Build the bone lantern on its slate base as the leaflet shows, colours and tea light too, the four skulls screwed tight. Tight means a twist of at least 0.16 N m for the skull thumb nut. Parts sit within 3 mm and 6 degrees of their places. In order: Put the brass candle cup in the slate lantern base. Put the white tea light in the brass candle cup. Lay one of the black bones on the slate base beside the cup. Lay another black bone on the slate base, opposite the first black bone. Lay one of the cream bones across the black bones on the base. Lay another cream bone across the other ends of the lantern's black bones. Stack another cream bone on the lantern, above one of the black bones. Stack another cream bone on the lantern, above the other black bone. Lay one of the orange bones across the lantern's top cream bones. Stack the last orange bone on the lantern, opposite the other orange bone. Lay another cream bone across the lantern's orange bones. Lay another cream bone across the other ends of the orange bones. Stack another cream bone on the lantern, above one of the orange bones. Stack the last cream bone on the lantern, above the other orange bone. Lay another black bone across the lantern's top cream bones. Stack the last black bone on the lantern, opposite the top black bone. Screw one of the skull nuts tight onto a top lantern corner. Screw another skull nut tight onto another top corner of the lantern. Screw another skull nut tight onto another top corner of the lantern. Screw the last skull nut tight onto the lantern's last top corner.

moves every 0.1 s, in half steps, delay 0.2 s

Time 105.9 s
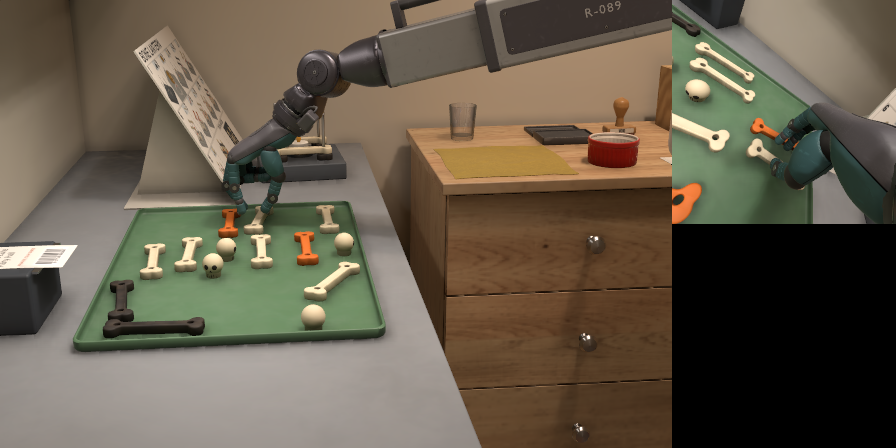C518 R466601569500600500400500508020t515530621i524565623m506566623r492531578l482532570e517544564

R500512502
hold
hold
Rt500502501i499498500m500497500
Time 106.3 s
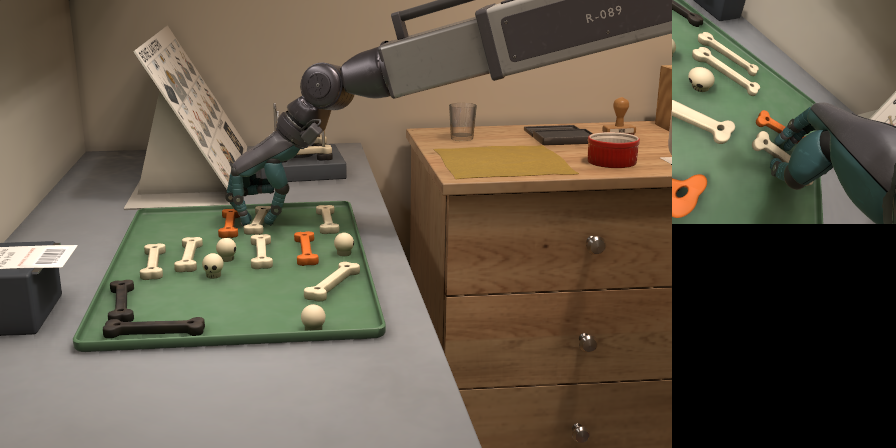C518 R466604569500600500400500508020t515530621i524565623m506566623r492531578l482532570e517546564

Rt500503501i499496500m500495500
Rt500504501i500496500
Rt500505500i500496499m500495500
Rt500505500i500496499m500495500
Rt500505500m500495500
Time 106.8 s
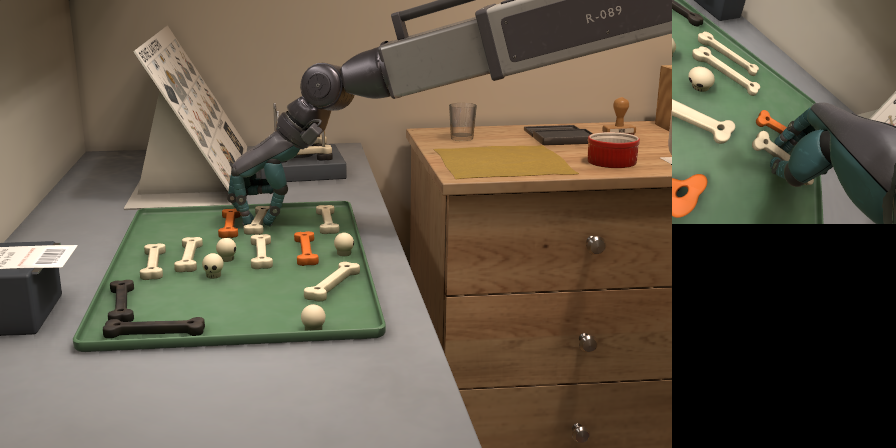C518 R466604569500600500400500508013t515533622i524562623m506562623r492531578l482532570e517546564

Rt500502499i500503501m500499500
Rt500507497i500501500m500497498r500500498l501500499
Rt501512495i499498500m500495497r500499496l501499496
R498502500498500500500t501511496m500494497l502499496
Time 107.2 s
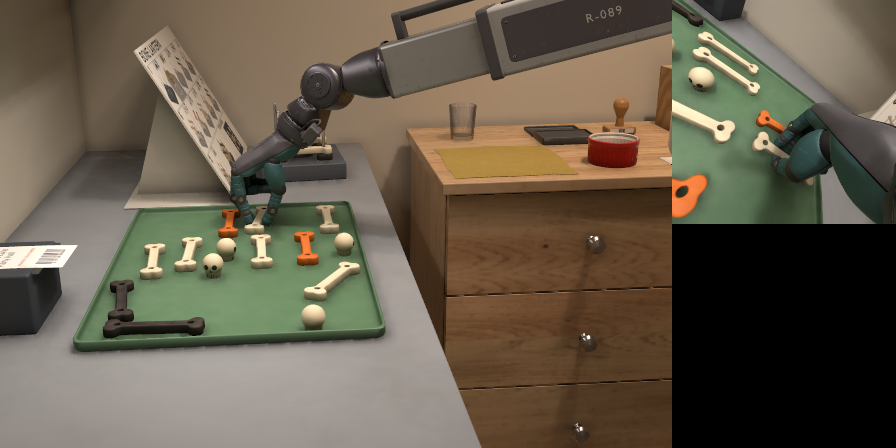C518 R466604569500600500400500508011t515534623i524561623m506560624r492531578l482532570e517546564

Ri499496499m500493497r500499496l502499496
R500500502r500499496l502500496
Rr500499496l501499496
Rr500499496l501499496
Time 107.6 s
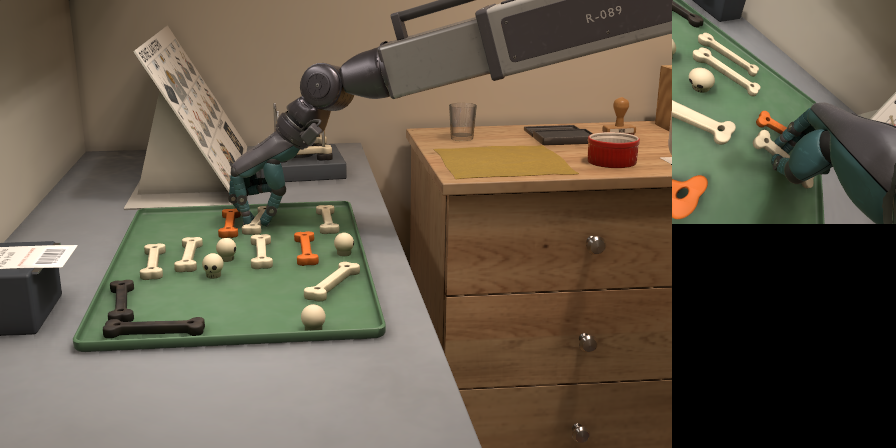C518 R466604569500600500400500508009t516536622i523561623m507560623r492530574l484531565e517546564

Rr500499496l500499496
R500488504
R500464506r500499496l500500498
R500442520500498500500t500510496r500499496l500501498
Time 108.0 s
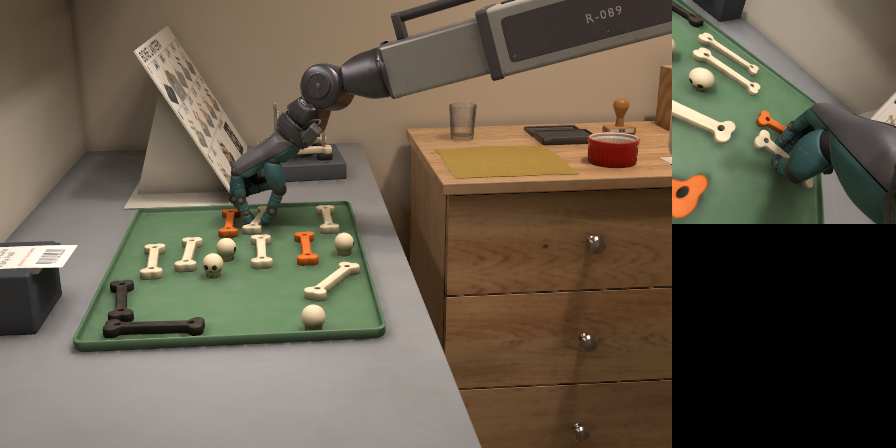C518 R466603569500600500400500508009t516536622i523561622m507560623r492529570l484530560e517545564

R501432544500494500500
R501432570500492500500
R502434590500492500500m499493497r500500497l500500499
R504434604500490500500
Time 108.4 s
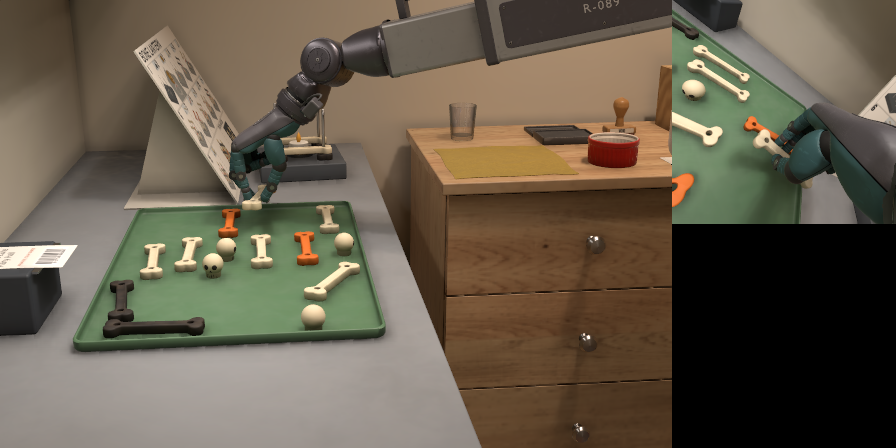C518 R467590577500600500400500504009t516536622i523561622m507560623r492528566l483531557e518534572

R504436608500488500500
R504436610500488500500
R504436608500490500500t499509497r500501498
R504446614500490498500
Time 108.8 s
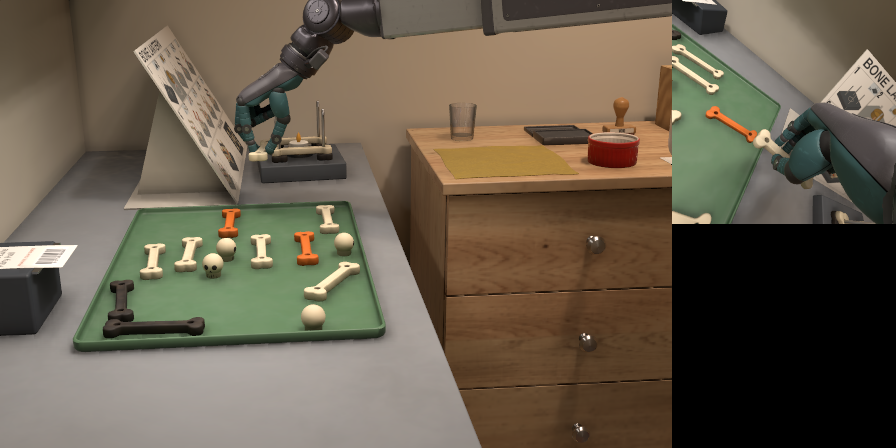C518 R467578597500600500400500497009t516536622i523561622m506560623r492528565l483531556e517523593

R502464618500488500500
R502482622502488500500
R504492624502488500500
R504502620500488500500
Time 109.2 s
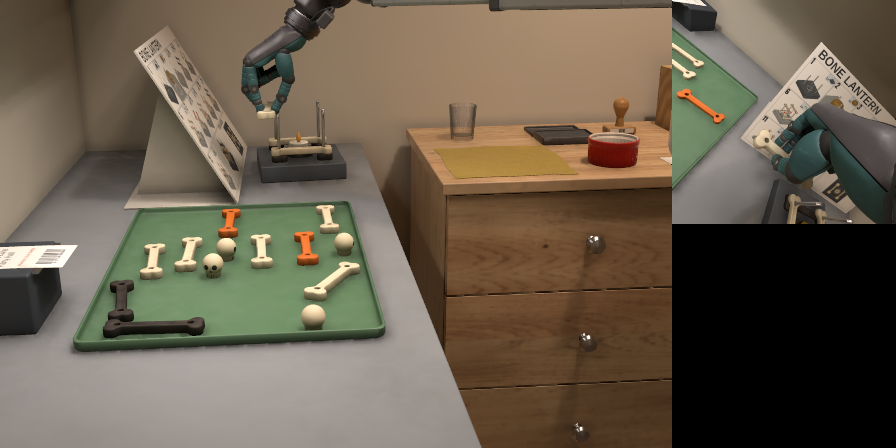C518 R468568621500600499401500489009t515536622i523561622m506559623r492528564l483531556e515516617

R504508608500490500500
R502510588502492500500
R501508566502494500500
R501506540
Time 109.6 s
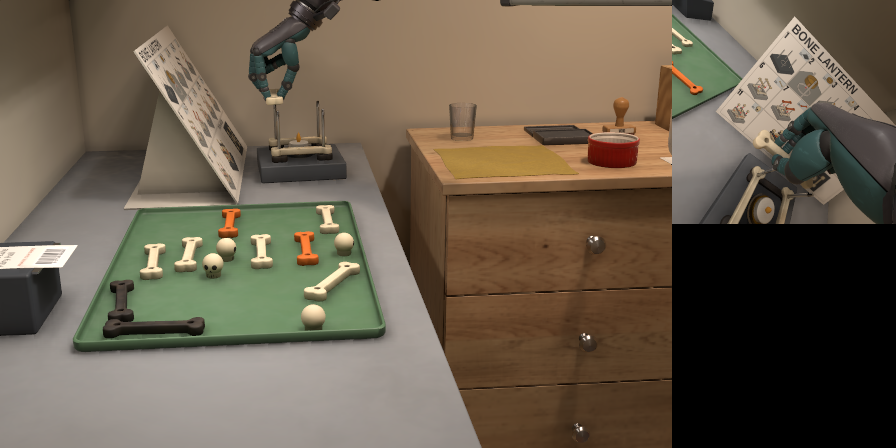C518 R469569647500600500402500480009t515536622i523561622m506559623r492528564l483531556e514517640

hold
R500500502
hold
hold
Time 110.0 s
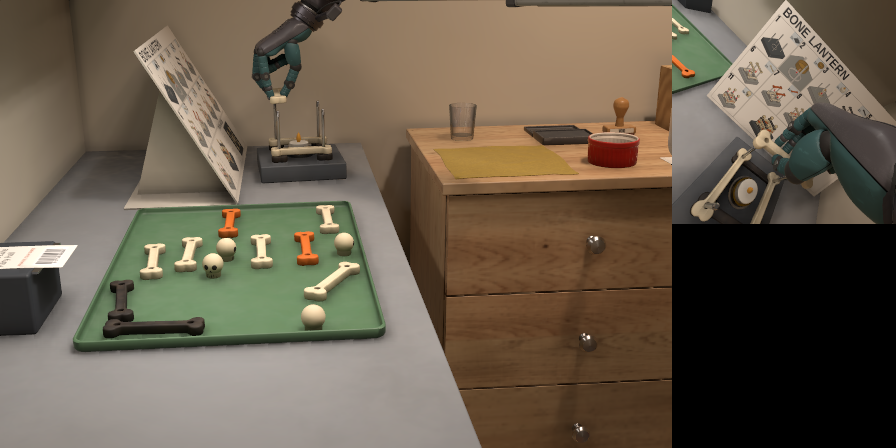C518 R469570652500600500402500478009t515536622i523561622m506559623r492528564l483531556e514517645

hold
hold
R498500498
hold
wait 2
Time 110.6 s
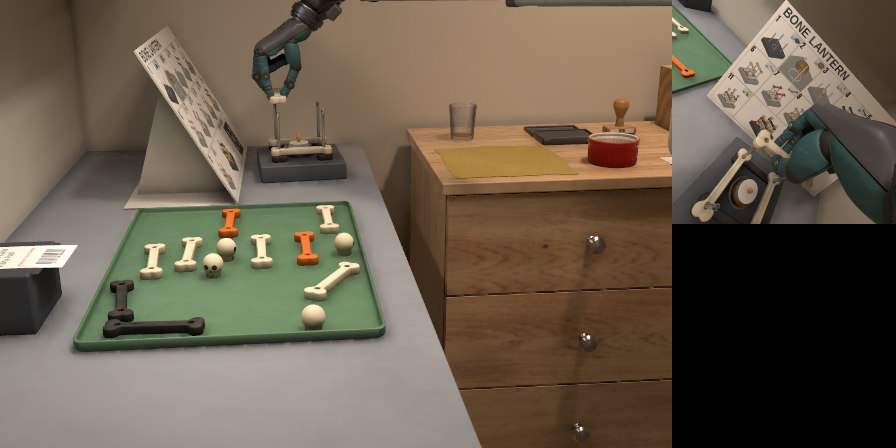C518 R469570652500600500402500479009t515536622i523561622m506559623r492528564l483531556e513517644

R498508500500498500500
R498518500
R498520500500498500500
R498514500
R500510500
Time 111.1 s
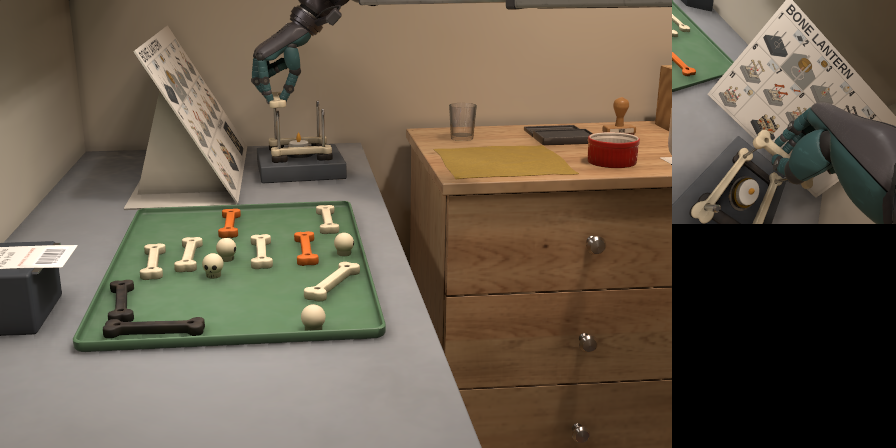C518 R469573652500600500403500477009t515536622i523561622m506559623r492528564l483531556e513520644

R500510500
hold
hold
R500500500
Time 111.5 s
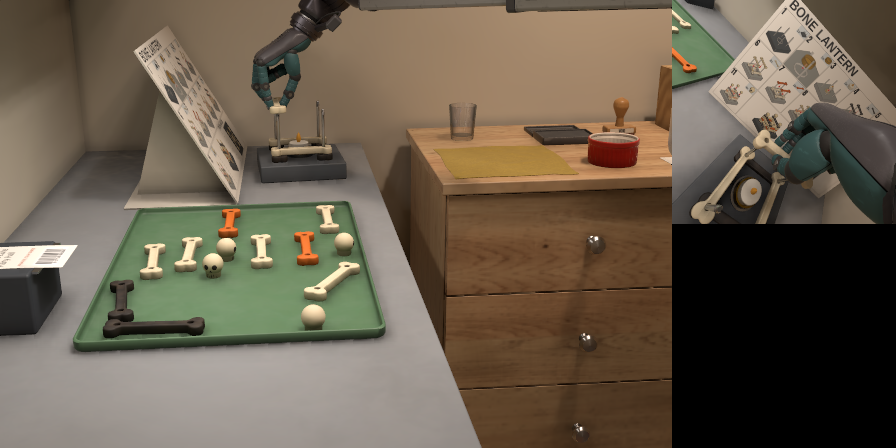C518 R469575652500600500403500477009t515536622i523561622m506559623r492528564l483531556e513522645

hold
R500504502
R500520502
R500538500
R498556500t499508497i500497499
R498562500t499506498i500497500m500494498
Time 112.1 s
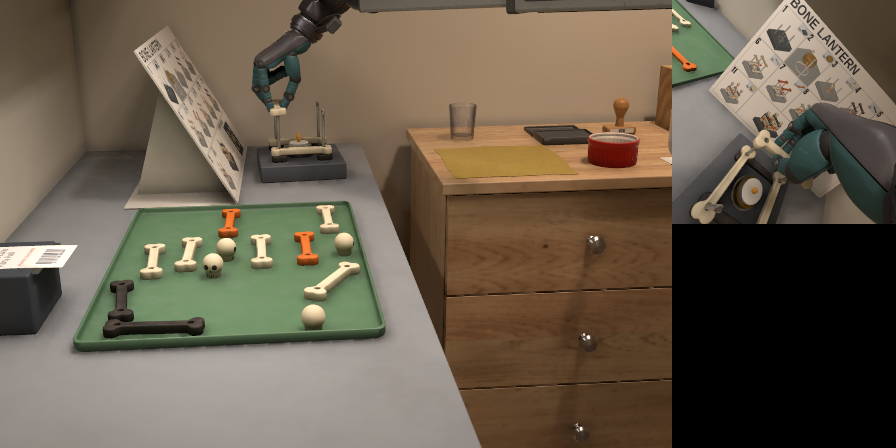C518 R469578652500600500403500477009t515536622i523561622m506559623r492528564l483531556e513525645

R500558500t500502499i500499500m500498499
R500542500t501500500i500501500m500501500r500500499
R500522500t500499500r500500499
Ri500501500m500501500r499500500
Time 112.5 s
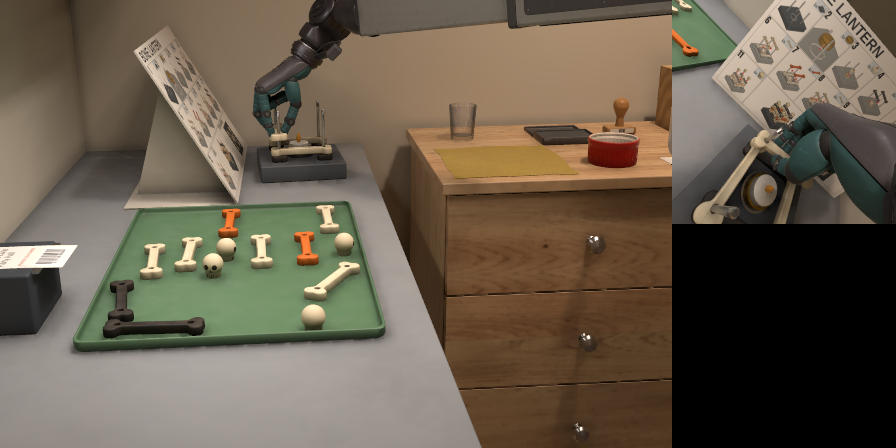C518 R469590652500600500403500477010t515535622i523561623m506560623r492528564l483531556e513536645

R500500500t500499500i500502500m500501500r499500500
Rt500497500i500506501m500503500r500501500
Ri500505500m500504500r501500500
Rt500496500i500502500m500504500r500500503l500500502
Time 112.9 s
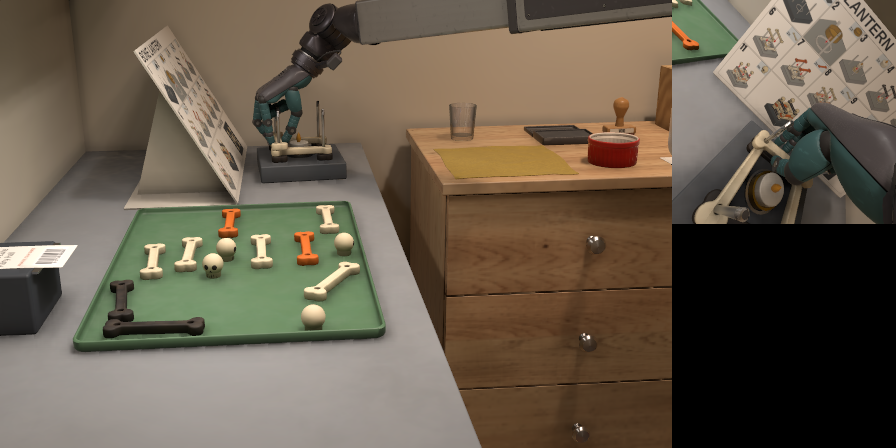C518 R469591652500600500403500477013t516534622i523563623m506562623r492528564l483531556e513536645

Rr500499505l500500509
R500494500r499502509l500500506
R500470500t500499500i500499500l500501509
R500442500r499501504l500501506
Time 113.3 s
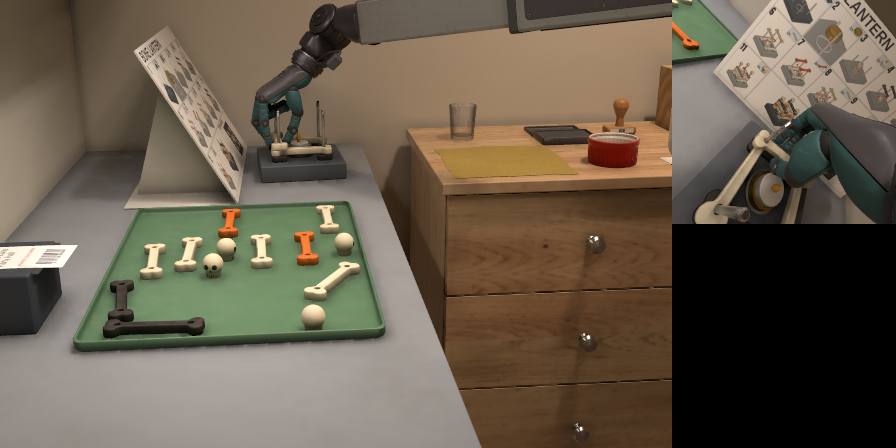C518 R469591652500600500403500477021t515530622i523566623m506566623r492528570l483530562e513536645

R500418498r499501503l500501506
R502412492r500501503l500501505
R506426476r500501503l500501502
R511454454498502500500l500501502
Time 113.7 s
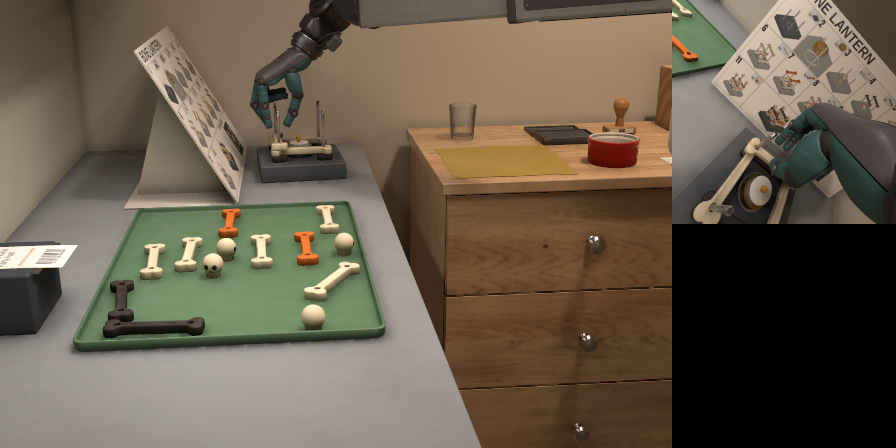C518 R469576651500600500403500477021t515530622i523566623m506566623r491531576l482531568e513523644

R519482422498504500500
R526502398500506500500
R530524385500506500500
R530538381498504498500l500500501
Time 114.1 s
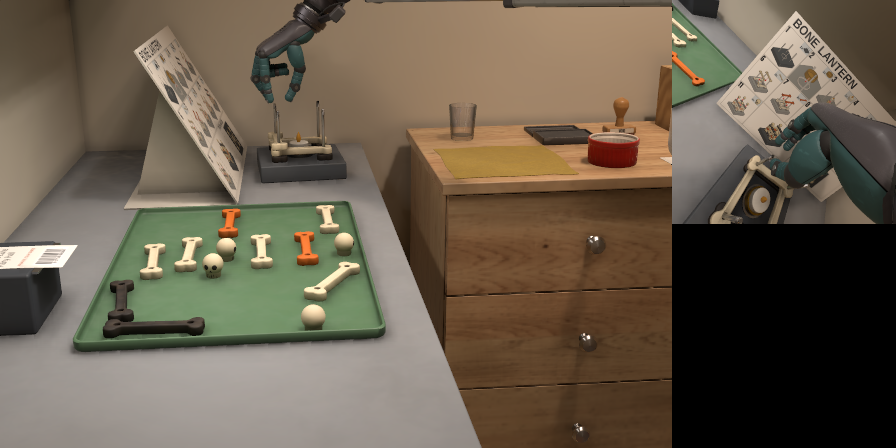C518 R472570639500600500402500479021t515530622i523566623m506566623r492531578l482532570e518518629

R530546379498504498500
R530548381500506500500
R530548381500506500500
R528548383498506500500
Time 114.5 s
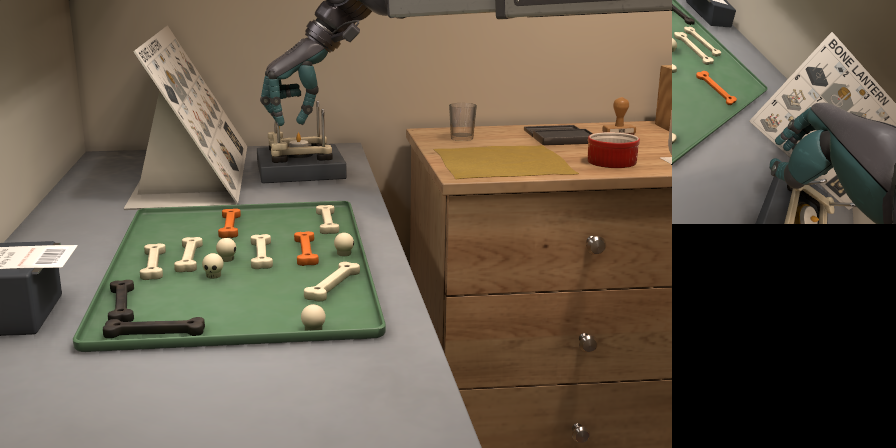C518 R479578614500600500401500483021t515530622i523566623m506566623r492531578l482532570e527525604

R530550381
R530548381498504500500
R526544394498506500500
R524540406
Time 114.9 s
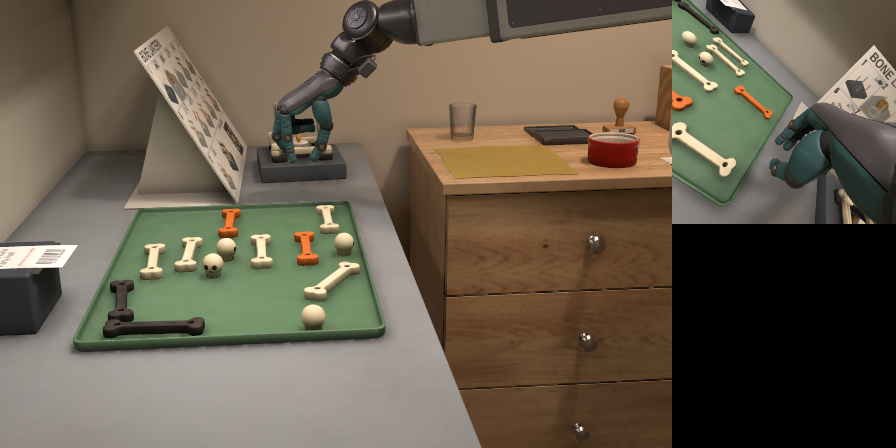C518 R485588588499600500401499487021t515530622i523566623m506566623r492531578l482532570e535533581

R519530428500502498500
R511520452500502498500
R506510476
hold
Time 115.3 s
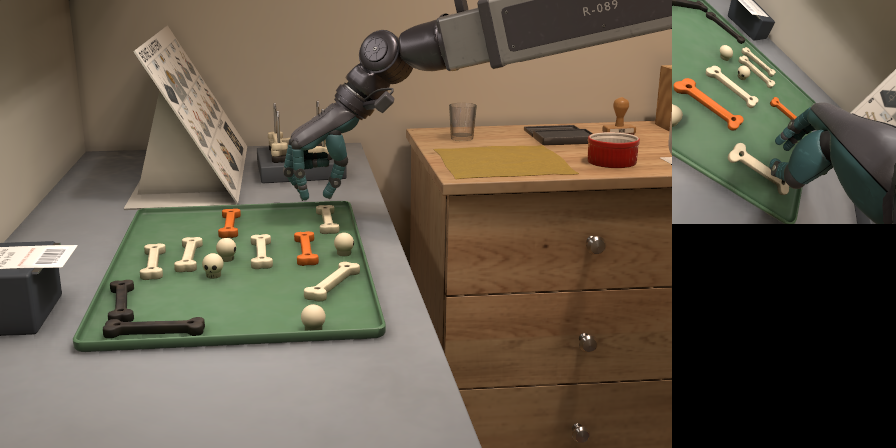C518 R490596568500600500400500491021t515530622i523566623m506566623r492531578l482532570e540538566

hold
hold
hold
hold
